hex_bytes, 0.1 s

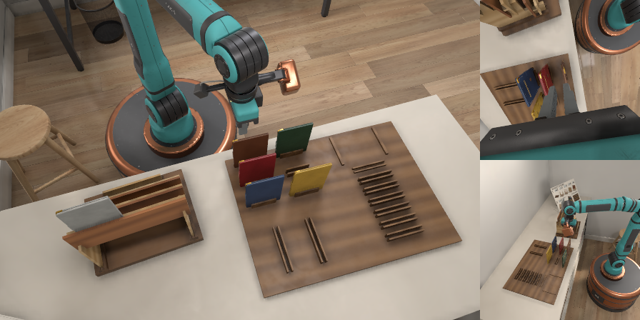R -6 705 506, 0 100 0, -27 0 96, 14. Base. Camera 930, -1 86 50, 100 1 0

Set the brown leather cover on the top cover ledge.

7CE80C897800800800DF2800800800
